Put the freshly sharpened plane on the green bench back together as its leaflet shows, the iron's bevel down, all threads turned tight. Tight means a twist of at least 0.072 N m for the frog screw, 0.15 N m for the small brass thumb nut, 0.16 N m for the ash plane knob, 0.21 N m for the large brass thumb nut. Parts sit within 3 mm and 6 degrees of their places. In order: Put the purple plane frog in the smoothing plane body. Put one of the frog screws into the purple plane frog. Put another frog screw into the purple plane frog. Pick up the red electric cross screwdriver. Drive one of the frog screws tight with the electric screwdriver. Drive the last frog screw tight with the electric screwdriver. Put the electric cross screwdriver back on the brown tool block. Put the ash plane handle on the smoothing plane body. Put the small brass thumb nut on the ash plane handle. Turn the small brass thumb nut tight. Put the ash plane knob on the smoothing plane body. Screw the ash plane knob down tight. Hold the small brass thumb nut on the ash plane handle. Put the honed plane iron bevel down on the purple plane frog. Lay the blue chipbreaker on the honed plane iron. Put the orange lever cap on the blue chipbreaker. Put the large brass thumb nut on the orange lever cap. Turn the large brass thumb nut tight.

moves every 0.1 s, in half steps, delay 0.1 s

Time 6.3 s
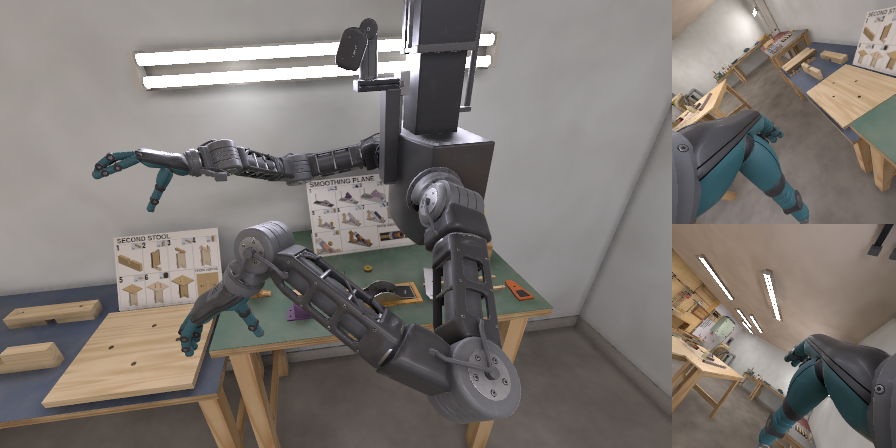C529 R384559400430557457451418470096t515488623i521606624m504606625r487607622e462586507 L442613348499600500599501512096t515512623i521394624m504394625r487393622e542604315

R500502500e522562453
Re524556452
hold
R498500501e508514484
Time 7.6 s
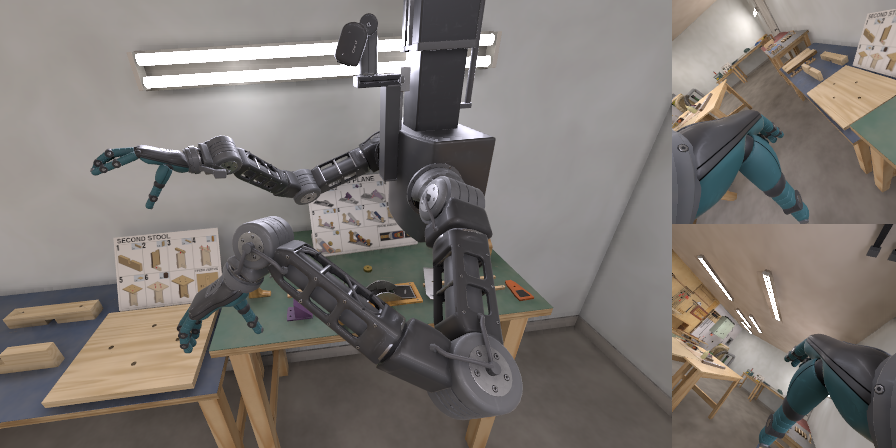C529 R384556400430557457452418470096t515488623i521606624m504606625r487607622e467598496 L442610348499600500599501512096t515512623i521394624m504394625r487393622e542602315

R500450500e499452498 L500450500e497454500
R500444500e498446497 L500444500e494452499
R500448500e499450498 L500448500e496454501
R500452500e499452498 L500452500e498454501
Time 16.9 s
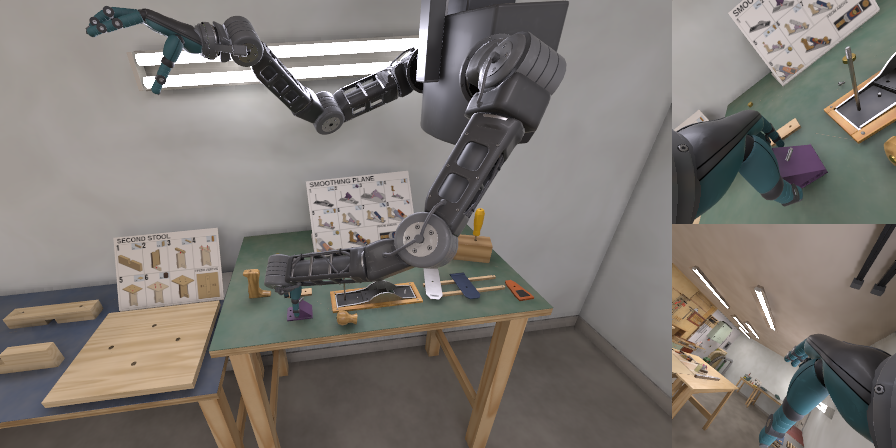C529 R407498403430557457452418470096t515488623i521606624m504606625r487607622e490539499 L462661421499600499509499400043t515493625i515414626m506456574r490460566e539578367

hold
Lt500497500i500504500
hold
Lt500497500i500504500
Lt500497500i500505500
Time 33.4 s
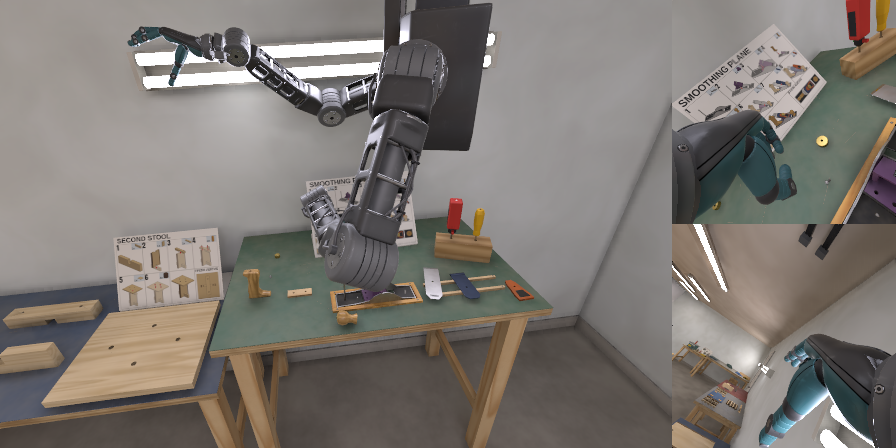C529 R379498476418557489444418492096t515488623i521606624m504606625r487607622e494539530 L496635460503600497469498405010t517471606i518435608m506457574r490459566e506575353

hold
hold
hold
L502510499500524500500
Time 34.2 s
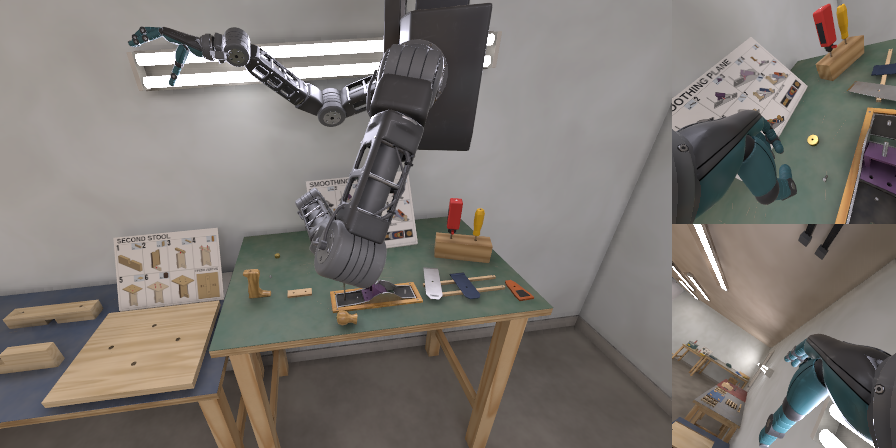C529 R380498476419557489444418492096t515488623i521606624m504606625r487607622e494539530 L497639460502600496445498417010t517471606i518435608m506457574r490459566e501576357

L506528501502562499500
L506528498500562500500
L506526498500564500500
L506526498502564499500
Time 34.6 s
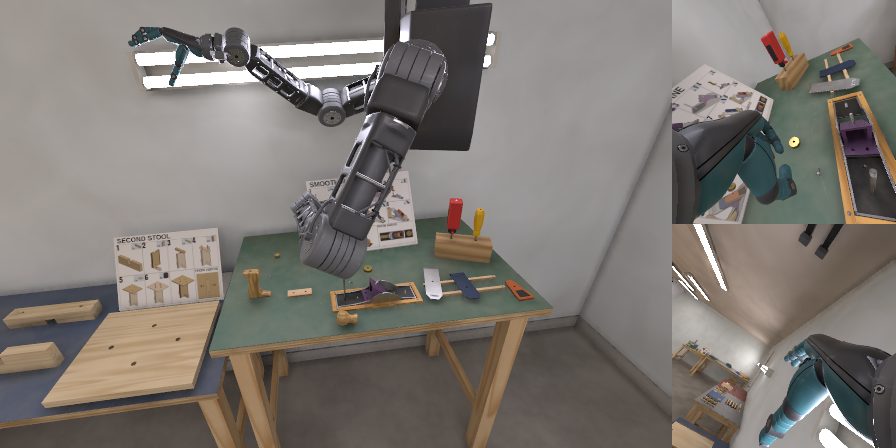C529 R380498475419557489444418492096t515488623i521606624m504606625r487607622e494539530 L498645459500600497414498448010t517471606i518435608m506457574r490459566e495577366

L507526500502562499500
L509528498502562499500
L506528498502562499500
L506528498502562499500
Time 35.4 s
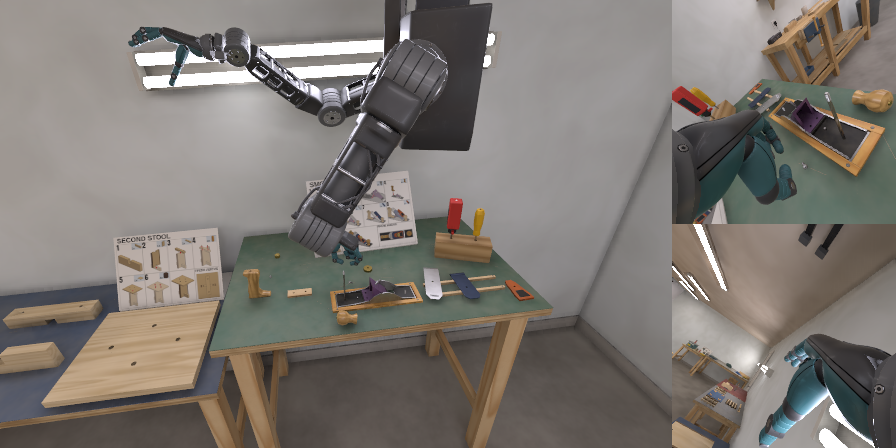C529 R380498475419557489444418492096t515488623i521606624m504606625r487607622e494539530 L501656459499600499406500534010t517471606i518435608m506457574r490459566e487579388

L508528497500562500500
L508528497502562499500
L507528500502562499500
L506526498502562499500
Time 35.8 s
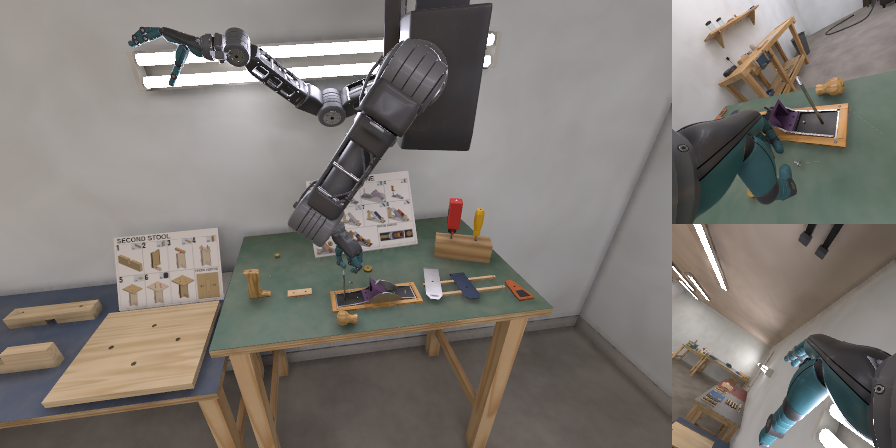C529 R380498475419557489444418492096t515488623i521606624m504606625r487607622e494539530 L502661459499600500430500571010t517471606i518435608m506457574r490459566e485578397

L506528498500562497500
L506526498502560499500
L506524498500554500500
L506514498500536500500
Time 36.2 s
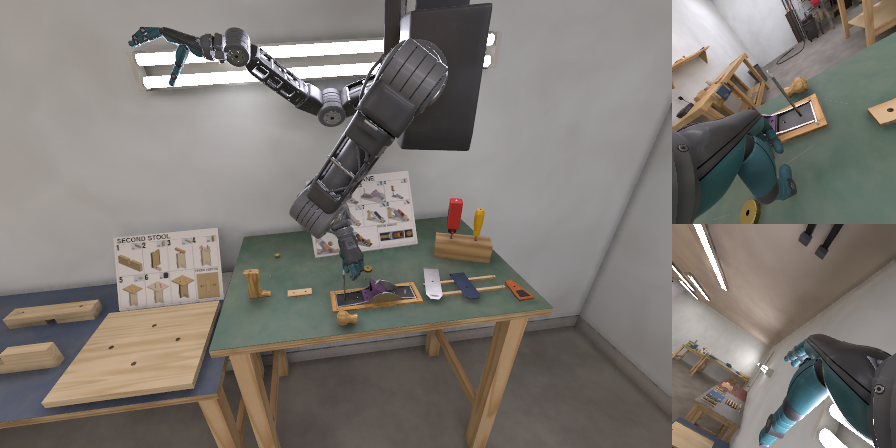C529 R380498476419557489444418492096t515488623i521606624m504606625r487607622e494539530 L503667458500600500466500594010t517471606i518435608m506457574r490459566e486578405

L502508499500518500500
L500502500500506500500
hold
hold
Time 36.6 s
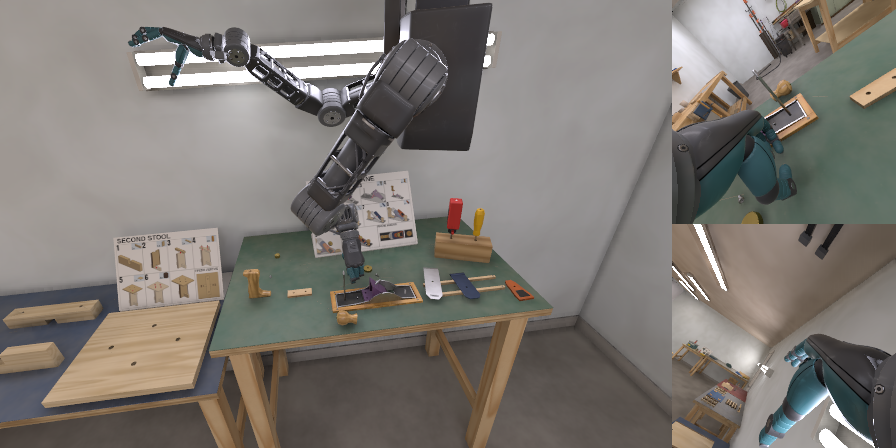C529 R380498475419557489444418492096t515488623i521606624m504606625r487607622e494539530 L504669458500600500484500599010t517471606i518435608m506457574r490459566e486578408

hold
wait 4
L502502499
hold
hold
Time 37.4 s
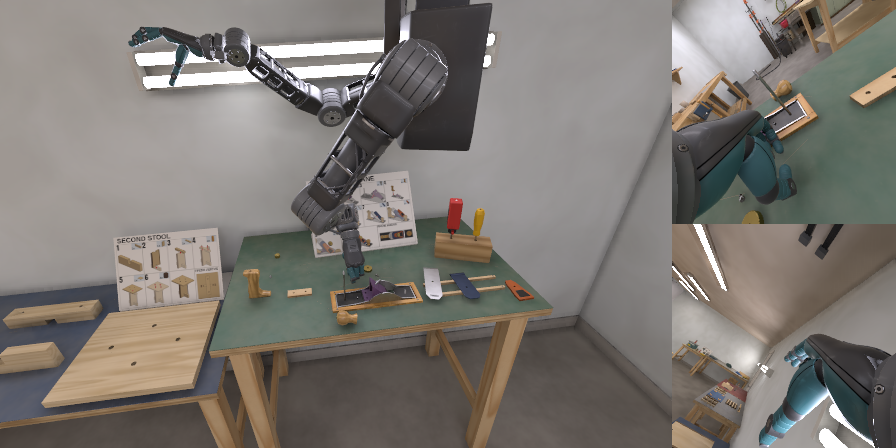C529 R380498476419557489444418492096t515488623i521606624m504606625r487607622e494539530 L504669458500600500483500599010t517471606i518435608m506457574r490459566e486578408

hold
L507498502498478501500
L514498502497454502500
L518500504496442505500
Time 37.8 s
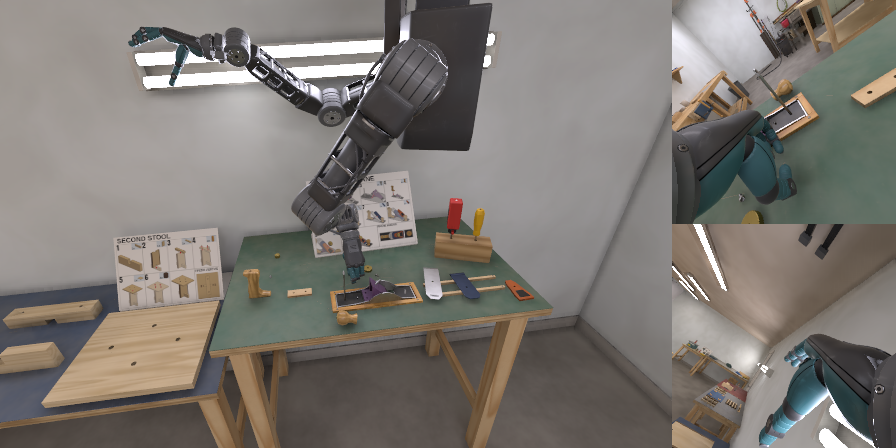C529 R380498476419557489444418492096t515488623i521606624m504606625r487607622e494539530 L504669458500600500479500598010t517471606i518435608m506457574r490459566e487578408

L518500504496442505500
L518500504495440504500
L517500502495440504500
L518500504497442502500
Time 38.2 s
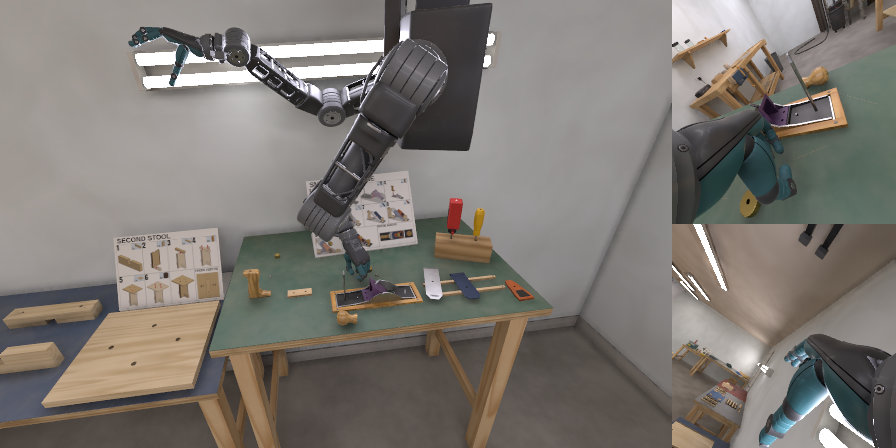C529 R380498476419557489444418492096t515488623i521606624m504606625r487607622e494539530 L508669459498600497442501581010t517471606i518435608m506457574r490459566e490581404

L518500504498442504500
L517500502497442502500
L518498504495442504500
L516498505496442501500
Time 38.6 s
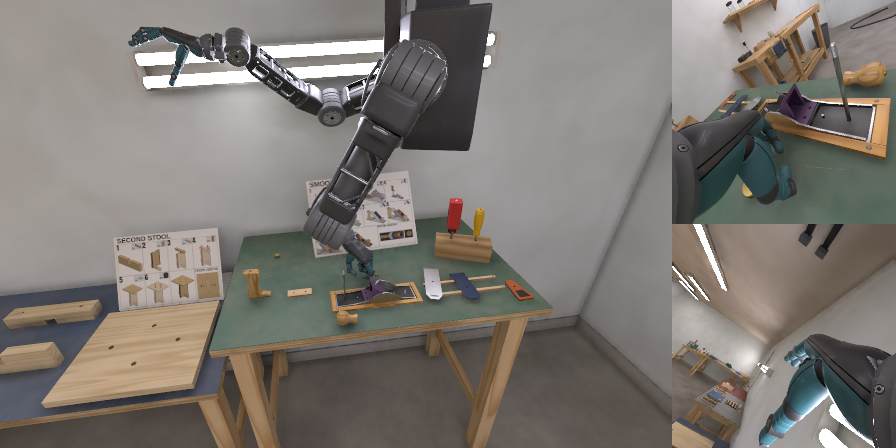C529 R380498475419557489444418492096t515488623i521606624m504606625r487607622e494539530 L512669459498600494414501551010t517471606i518435608m506457574r490459566e493583398

L518500504496440501500
L517500502496440501500e516506458
L517500502496442501500
L515500504496442501500
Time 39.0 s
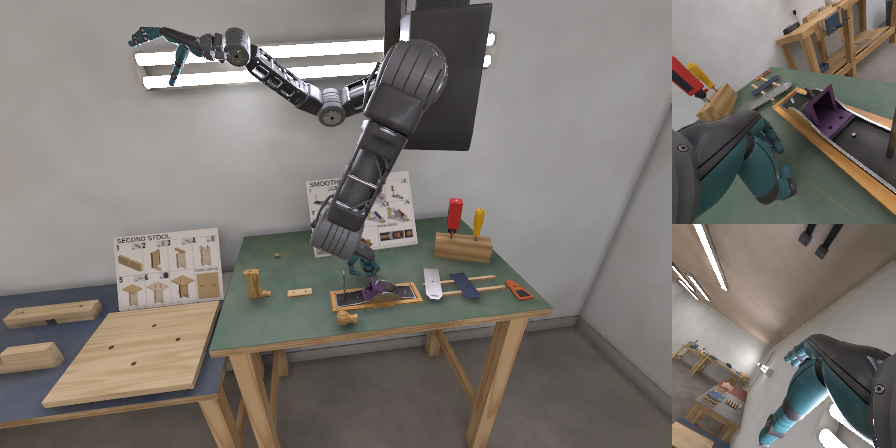C529 R380498475419557489444418492096t515488623i521606624m504606625r487607622e494539530 L515669460500599490401501511010t517471606i518435608m506457574r490459566e497585390

L517500502494442499500
L517500502494442499500
L517500502496442498500
L517500502497442500500
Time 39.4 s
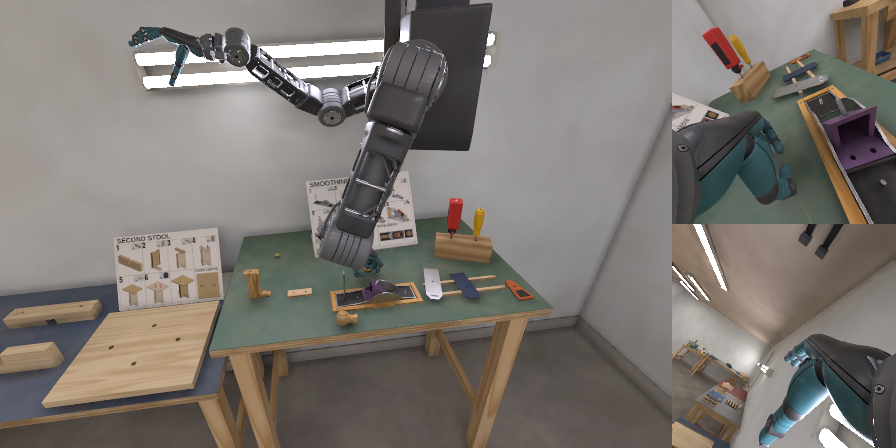C529 R380498476419557489444418492096t515488623i521606624m504606625r487607622e494539530 L519669460505599487404501470010t517471606i518435608m506457574r490459566e502586381

L517500502497442500500
L517500502496444498500
L514500502496450498500
L508500501497466500500
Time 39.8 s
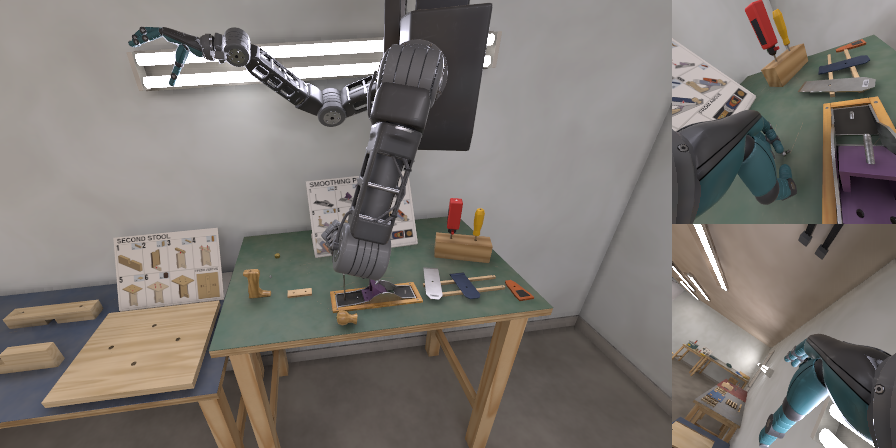C529 R380498475419557489444418492096t515488623i521606624m504606625r487607622e494539530 L522669461511599488424501435010t517471606i518435608m506457574r490459566e509586372

L506500501498482501500
hold
hold
hold
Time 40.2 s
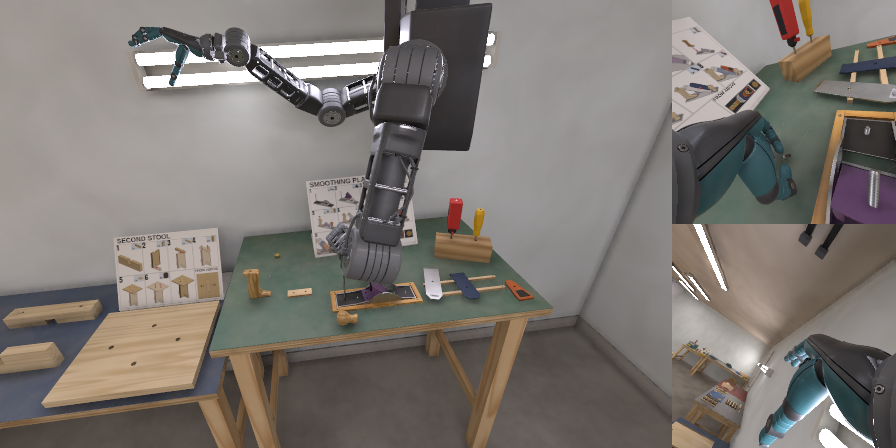C529 R380498475419557489444418492096t515488623i521606624m504606625r487607622e494539530 L524669461513598489436500423010t517471606i518435608m506457574r490459566e513586368

hold
hold
L505504506500512500500
L510508513501524502500
L512512519501532502500
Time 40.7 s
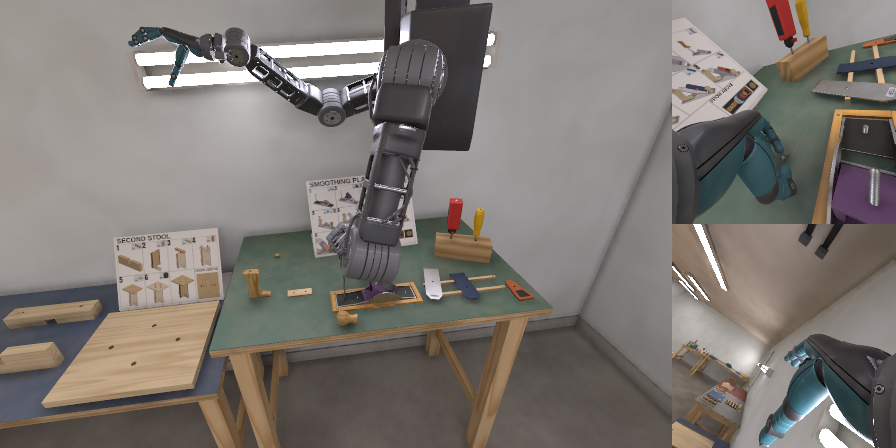C529 R380498475419557489444418492096t515488623i521606624m504606625r487607622e494539530 L524669462512599488432500427010t517471606i518435608m506457574r490459566e513586369

L511514514501530502500
L506514508501518502500
L502512503
L500512500
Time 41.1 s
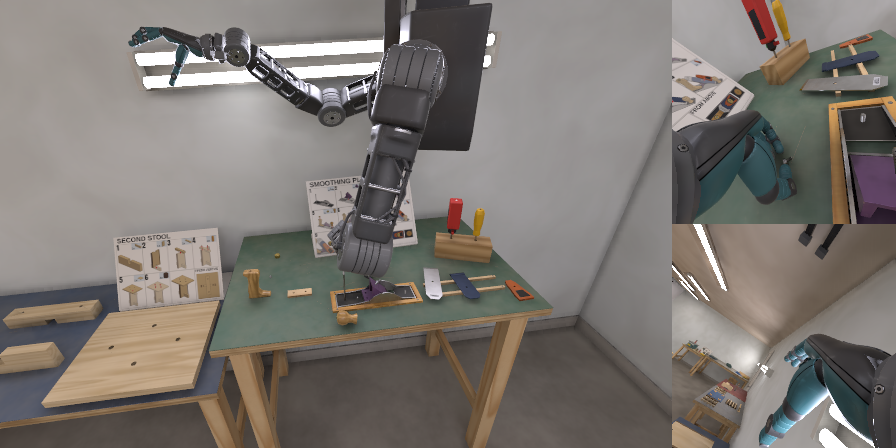C529 R380498476419557489444418492096t515488623i521606624m504606625r487607622e494539530 L526672464509599487421499439010t517471606i518435608m506457574r490459566e510588376

L501510502
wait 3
Lt500500501
hold
Li499499500
hold
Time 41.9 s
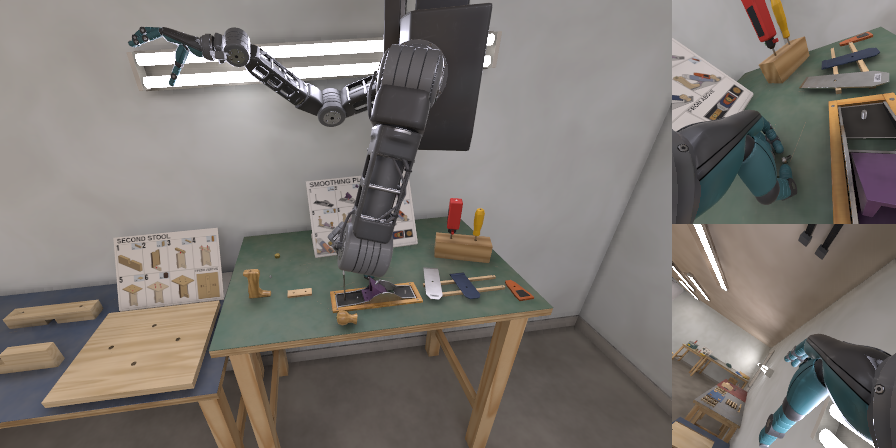C529 R380498475419557489444418492096t515488623i521606624m504606625r487607622e494539530 L526673464509599488421499439010t518471606i517435608m506457574r490459566e510588377

hold
L502500499t500495500i501505500
L502496499
Li501505500
L500498500i500505500
Lt500499500i500505500
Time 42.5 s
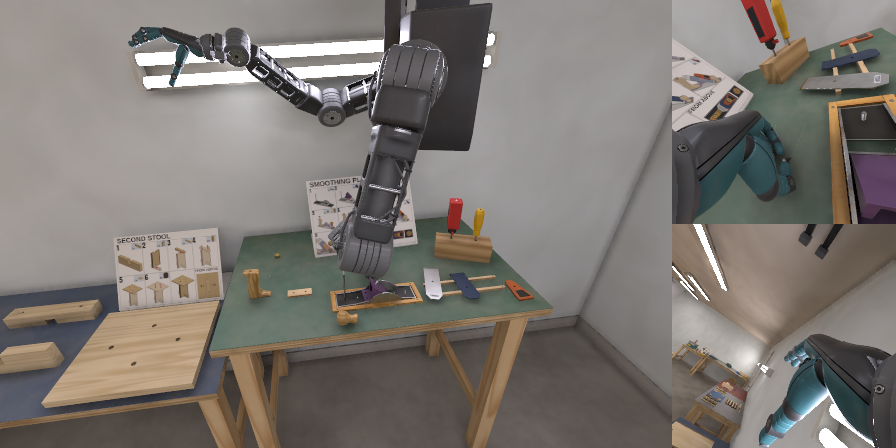C529 R380498476419557489444418492096t515488623i521606624m504606625r487607622e494539530 L526673464509599487421499439004t518467606i518439608m506457574r490459566e510588377

Lt500499500i500505500
Lt500497500i501505500
Lt500497500i501505500
Lt500500499i500501499
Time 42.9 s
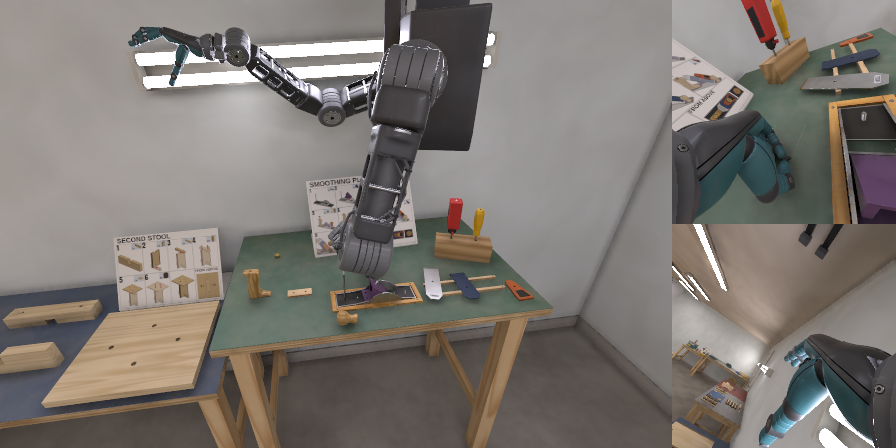C529 R380498475419557489444418492096t515488623i521606624m504606625r487607622e494539530 L526673464509599487421499439000t518465607i519445608m507457574r490459566e510588377

Lt500499498i500501498m500500498r500500498
Lt500497498i500503498m500500497r500500497
L500500500m500500497r500500497
Lm500500497r500500497
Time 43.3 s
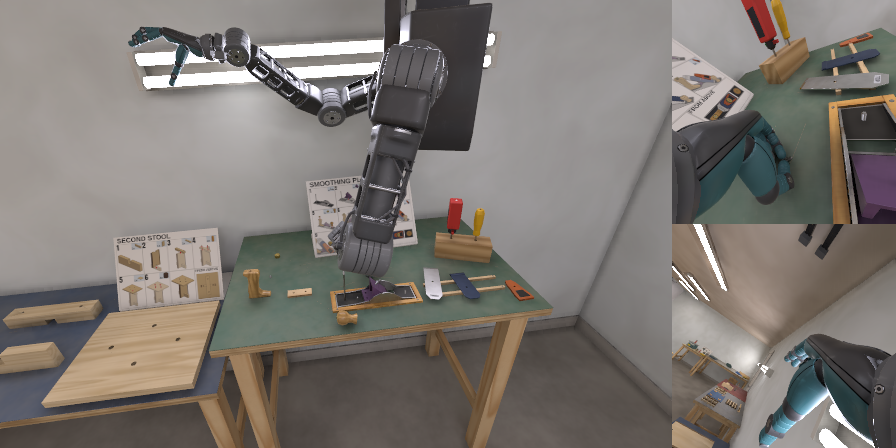C529 R380498475419557489444418492096t515488623i521606624m504606625r487607622e494539530 L526673464509599487421499439000t517465606i519446608m507457572r490459564e510588377

hold
Lt501497499m500500498
hold
hold
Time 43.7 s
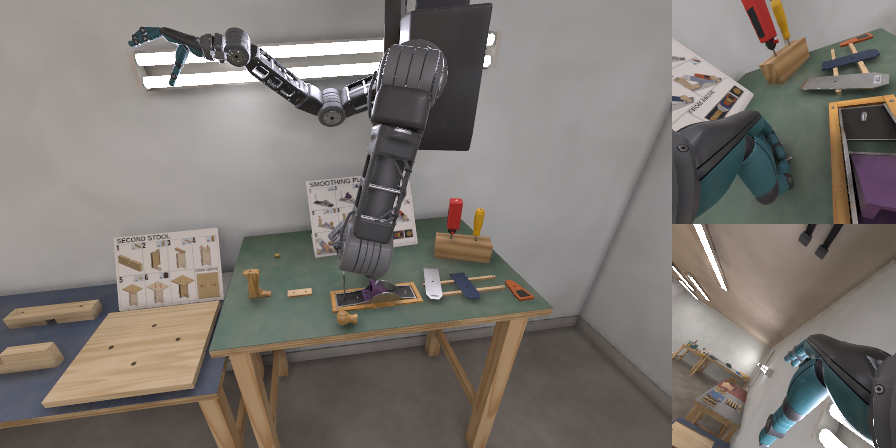C529 R380498475419557489444418492096t515488623i521606624m504606625r487607622e494539530 L526673464509599487421499439000t517465606i519446608m507456569r490459561e510588377

L500494500
L500486500
L500482500
L500484500
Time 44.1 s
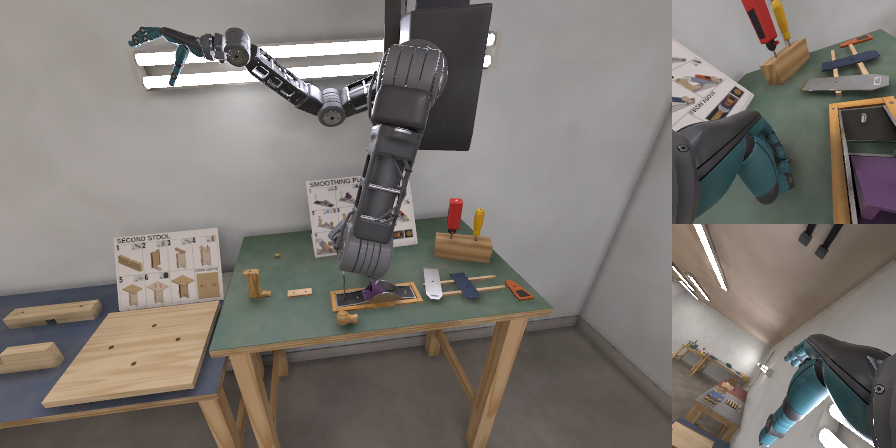C529 R380498475419557489444418492096t515488623i521606624m504606625r487607622e494539530 L526671464509599487421499439000t518465606i519446608m507456569r490459561e510588376

L500490500
hold
hold
hold
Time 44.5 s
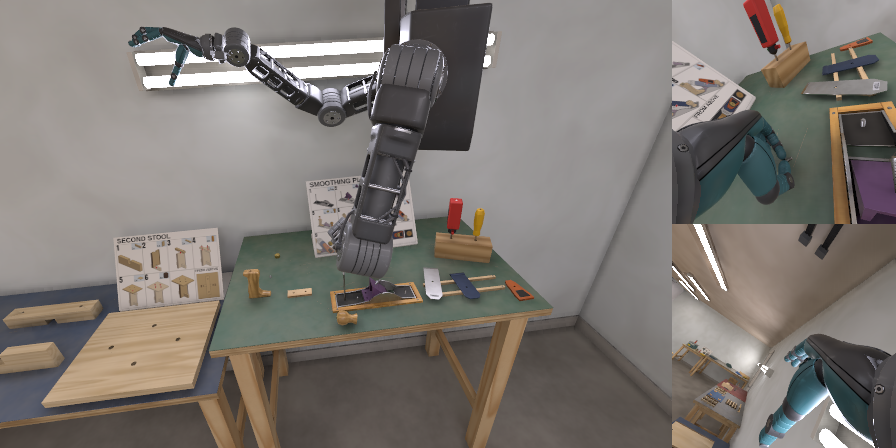C529 R380498475419557489444418492096t515488623i521606624m504606625r487607622e494539530 L526669464509599487421499439000t518465606i519446608m507456568r490459561e510587375

hold
L500460500
L500428500500502500500
L500438500
L500476500
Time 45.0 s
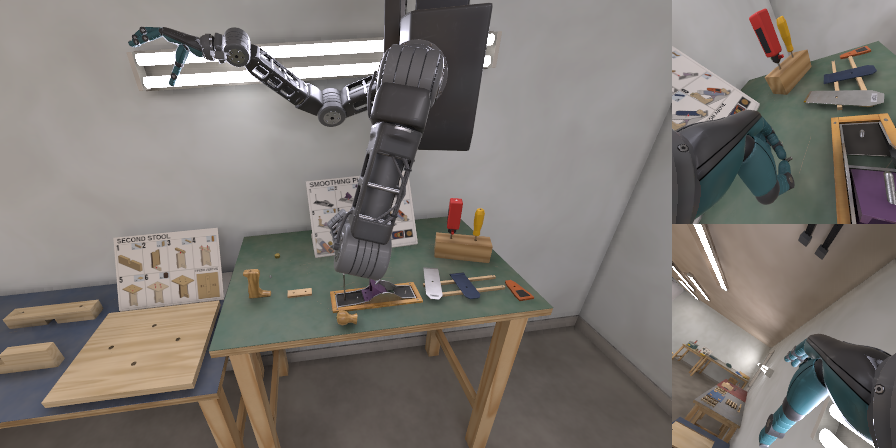C529 R380498475419557489444418492096t515488623i521606624m504606625r487607622e494539530 L526660464509599488421499439000t518465606i519446608m507456568r490459561e509586373

hold
hold
B499500502
B495498511
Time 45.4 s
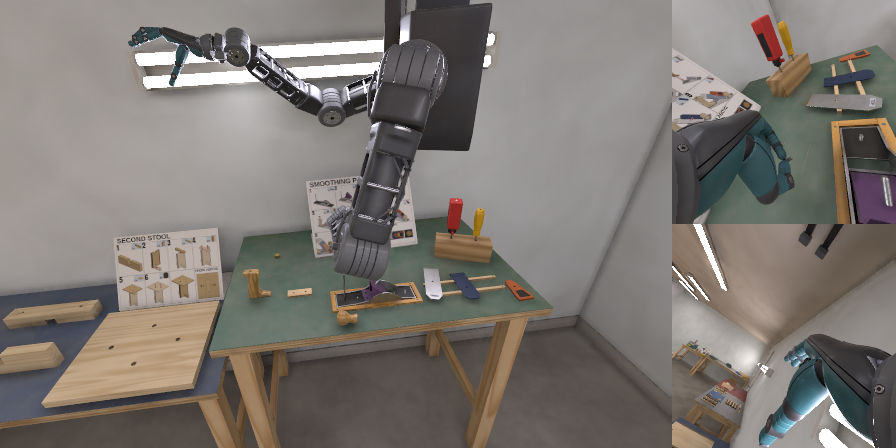C529 R380498475419557489444418492096t515488623i521606624m504606625r487607622e494539530 L526659464509599487421499439000t518465606i519446608m507456568r490459561e508586372

B489495528
B481492546
B476490558
B476491558
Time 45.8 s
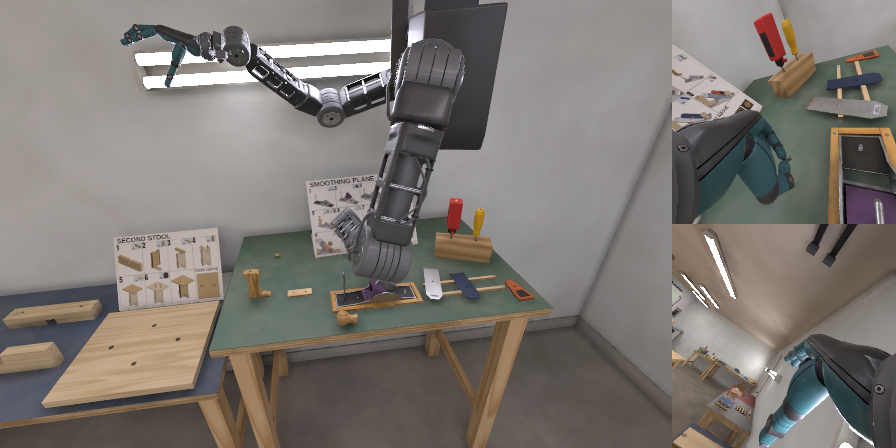C529 R384498460420557482445418487096t515488623i521606624m504606625r487607622e493539525 L531659462510599488426499432000t518465606i519446608m507456568r490459561e518586369

B480494548
B487497530
hold
hold
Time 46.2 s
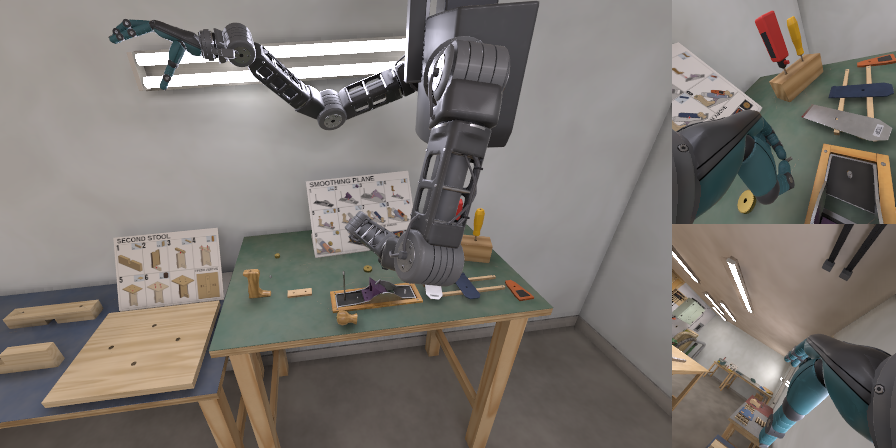C529 R392498439423557473446418481096t515488623i521606624m504606625r487607622e493539516 L538659458511599489435499424000t518465606i519446608m507456568r490459561e538586365

hold
hold
hold
hold
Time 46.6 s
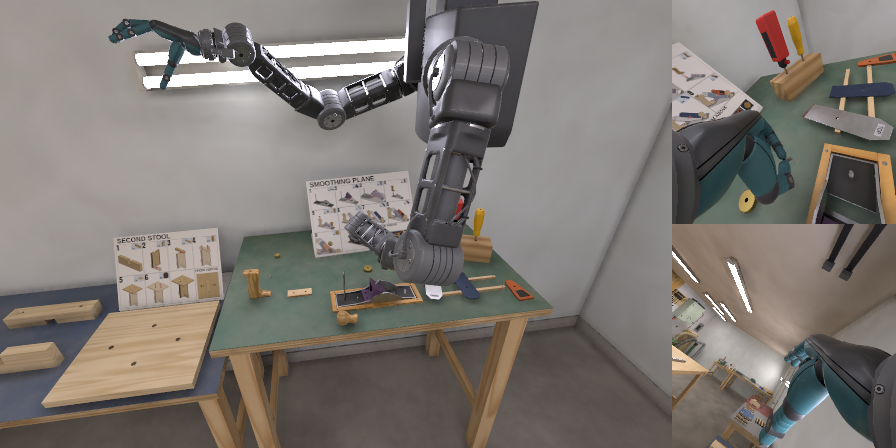C529 R392498439422557473446418481096t515488623i521606624m504606625r487607622e493539516 L537659458511599490435499424000t518465606i519446608m507456568r490459561e538586365

L497456500501498502500
L490420497501494504500
L468430491502478513500
L450472487503464520500
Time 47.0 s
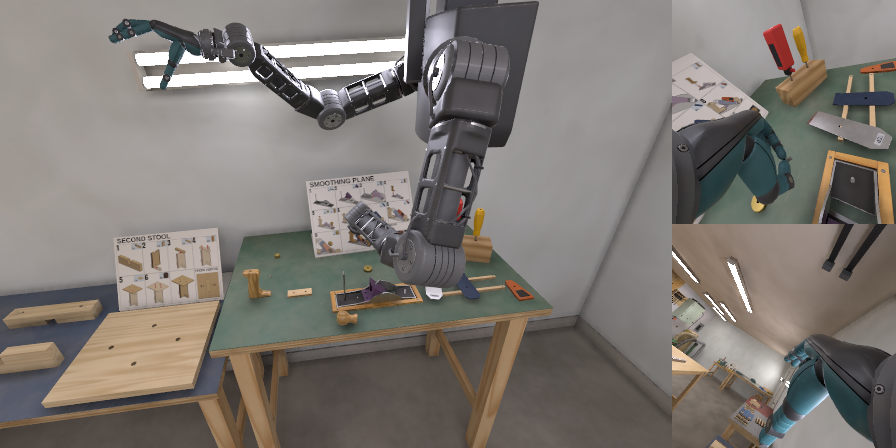C529 R392498439422557473446418481096t515488623i521606624m504606625r487607622e493539516 L536649458509599491437498422000t518465606i519446608m507456568r490459561e538584362

L442502483506456525500
L438514484506454528500
L438518484506454528500
L438520487506454528500
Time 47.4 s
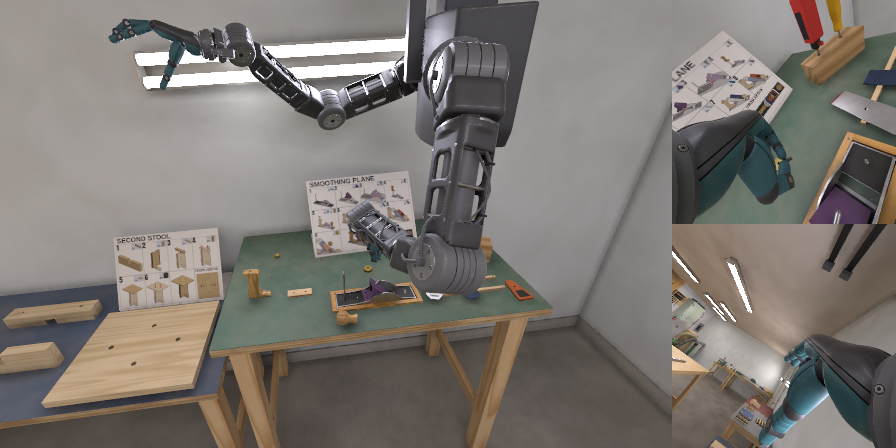C529 R392498439423557473446418481096t515488623i521606624m504606625r487607622e493539516 L523649455494600495465493407000t518465606i519446608m507456568r490459561e543581353

L439520486506454528500
L438520487504454529500i500502500
L438522487503454530500
L437522490500454530500
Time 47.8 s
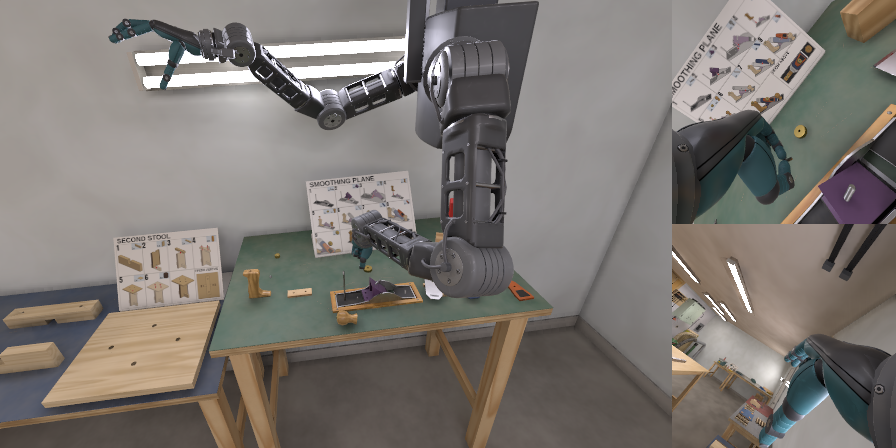C529 R392498439423557473446418481096t515488623i521606624m504606625r487607622e493539516 L510653452477597494497493400000t518465606i519446608m507457568r490459561e552581351

L436522491496454528500
L434522492493454528500e581528571
L433522491492452529500e582528589
L436522488489452528500
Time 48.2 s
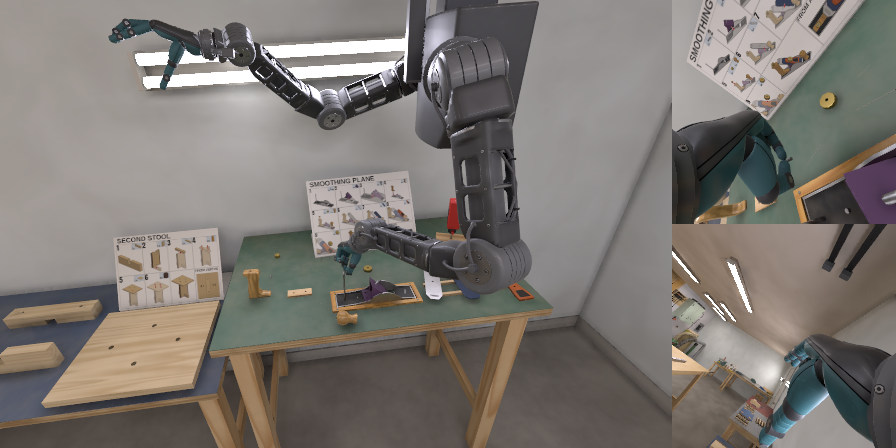C529 R392498439423557473446418481096t515488623i521606624m504606625r487607622e493539516 L496657450463591482530494405000t518465606i519446609m507457568r490459561e566586359

L436522488485452526500e549520605
L436524491482454523500e516518598
L434524492482454523500e482518586
L433524491480454523500e454520572
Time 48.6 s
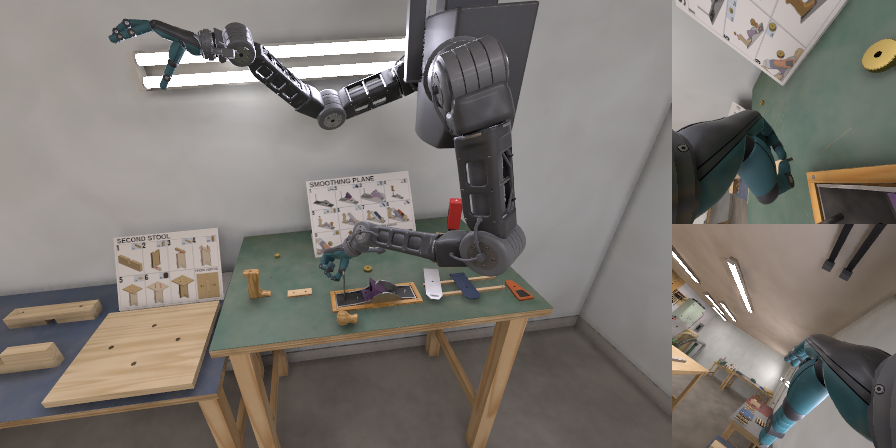C529 R392498439423557473446418481096t515488623i521606624m504606625r487607622e493539516 L483661447458582461560493420000t518465606i519446609m507457568r490459561e576590379

L433524491480452523500e431516565
L431522492480452523500e415512564
L433520491481456522500e417504573
L441518492484460519500e419498571
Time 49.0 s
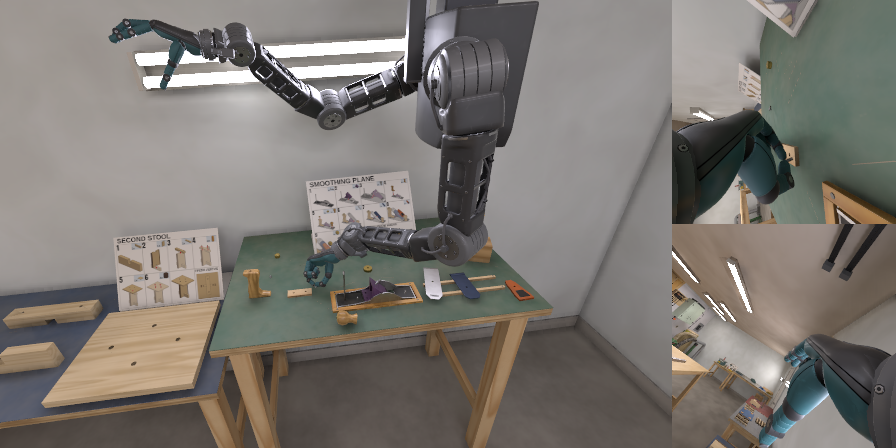C529 R392498439422557473446418481096t515488623i521606624m504606625r487607622e493539516 L470665444462569438583496445000t518465606i519446609m507457568r490459561e563593392

L462512496490472513500e436494548
L479506496495486506500e460496520
L495504496498496501500
hold
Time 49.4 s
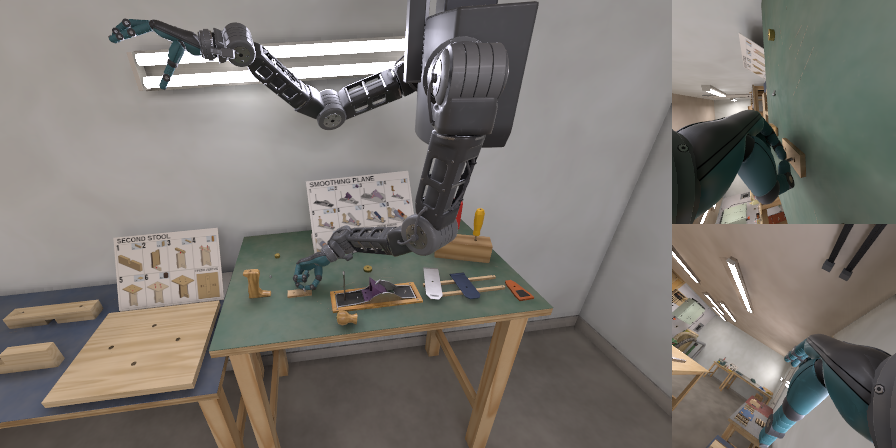C529 R392498439422557473446418481096t515488623i521606624m504606625r487607622e493539516 L463666443468562428591500459000t518465606i519446609m507457568r490459561e550593402

L501500502
hold
hold
hold
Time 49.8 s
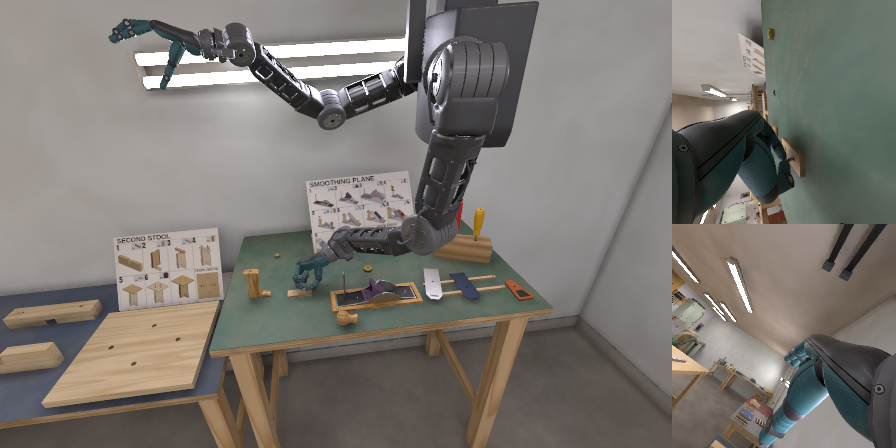C529 R392498439422557473446418481096t515488623i521606624m504606625r487607622e493539516 L463666443468562428591500459000t518465606i519446609m507457568r490459561e550592402

L499500496515502494500i501502498
L498498491526502488500
L497500490521502492500
L499502498
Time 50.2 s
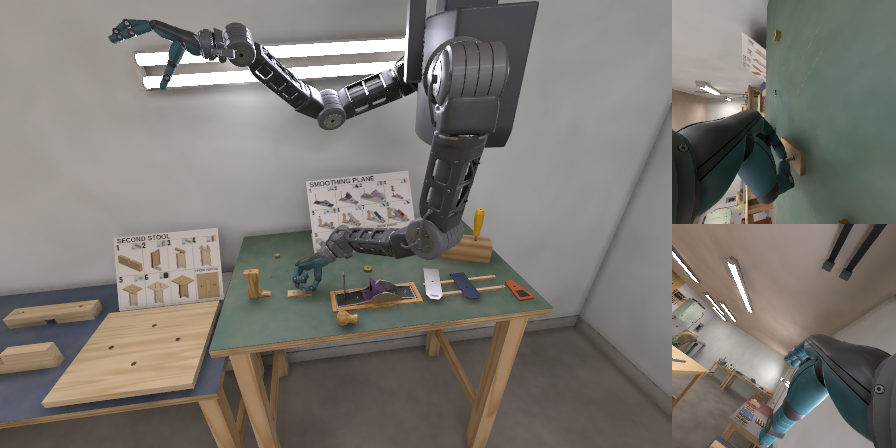C529 R392498439423557473446418481096t515488623i521606624m504606625r487607622e493539516 L463667442471571435591500459000t518465606i519446608m507457568r490459561e552593399

L500504503
L501504502
L501506502
hold
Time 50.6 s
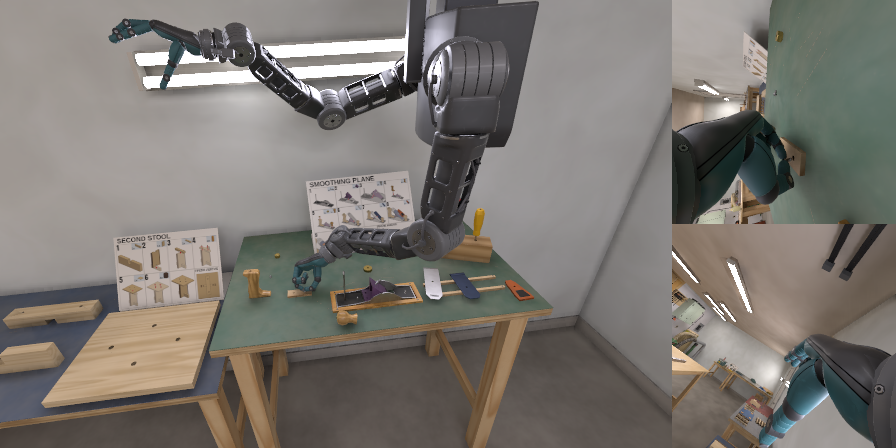C529 R392498439422557473446418481096t515488623i521606624m504606625r487607622e493539516 L463667442471572437591500458000t517465606i519446608m507457568r490459561e553593397

L501504502
hold
L500502500502500499500
hold
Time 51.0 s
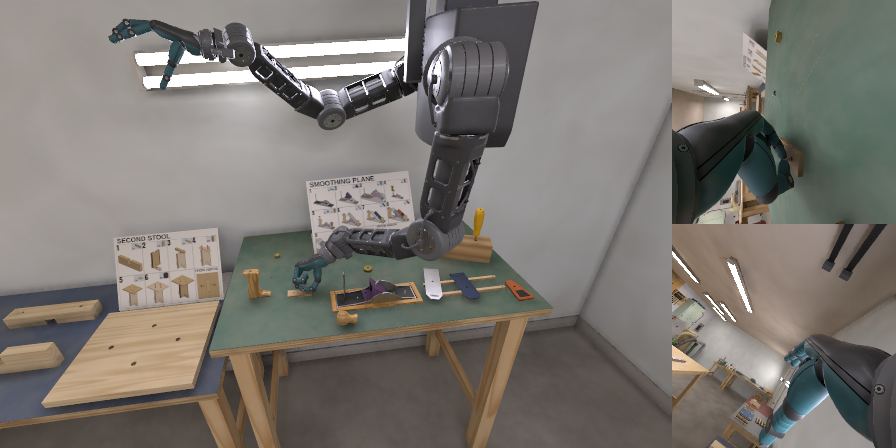C529 R392498439422557473446418481096t515488623i521606624m504606625r487607622e493539516 L463668442471572437591500458000t517465606i519446608m507457568r490459561e552593398

hold
hold
hold
L500502500
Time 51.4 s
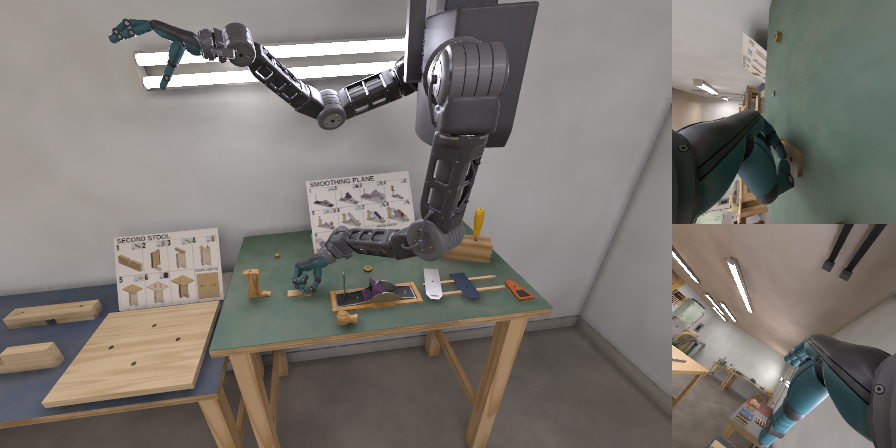C529 R392498439422557473446418481096t515488623i521606624m504606625r487607622e493539516 L463668442471572437591500458000t518465606i519446608m507457568r490459561e553593398

hold
hold
L501500502
hold
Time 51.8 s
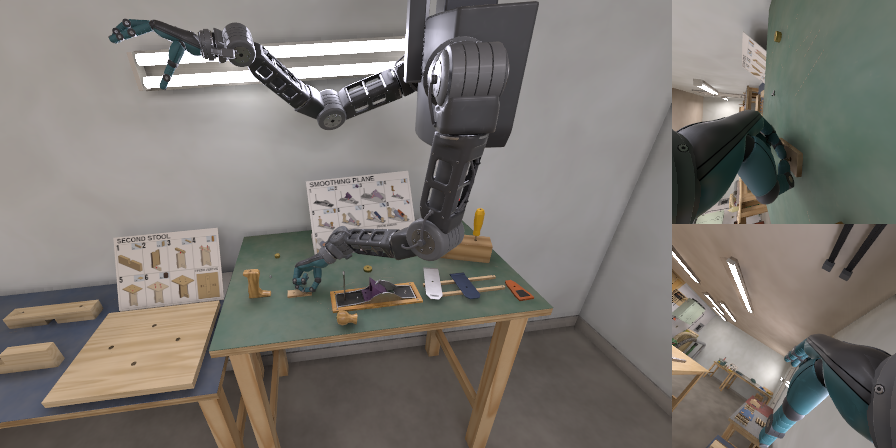C529 R392498439422557473446418481096t515488623i521606624m504606625r487607622e493539516 L463668442471572437591500458000t518465606i519446608m507457568r490459561e552593398

hold
Lt500499500i500502499
Lt499500500i500501500
Lt500502500i500498500
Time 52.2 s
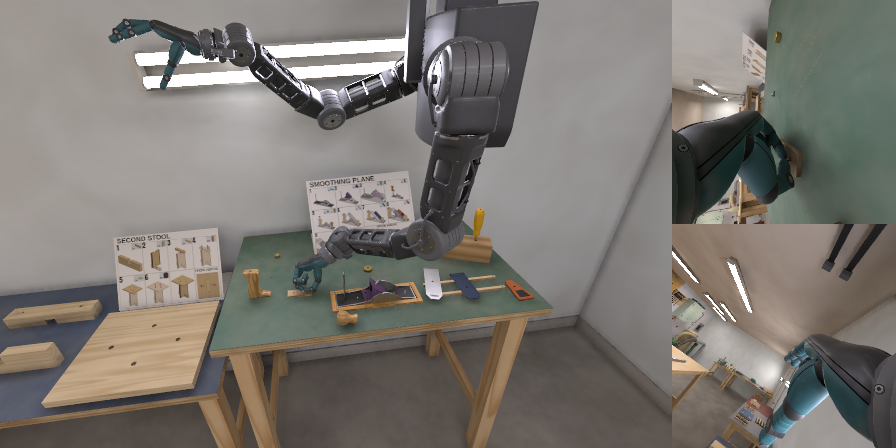C529 R392498439422557473446418481096t515488623i521606624m504606625r487607622e493539516 L463668442471572437591500458000t518465606i519446608m507457568r490459561e552593398

Lt500505501i500495500
Lt500506500i499491499m500500502r500500501
Lt500502500m500500503r500500503
Li499497500m500500504r500501504
